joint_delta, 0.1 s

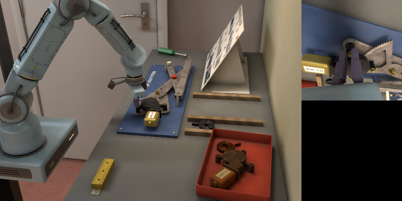R joints -18 31 21 117 -29 41 14, 427 252 54, 0 0 -100, -46 89 0, 9. Torso joints 572. Base. Camera 768 -1007 727, -19 87 -46, 98 20 -4

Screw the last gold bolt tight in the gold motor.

R450493435497559492739491
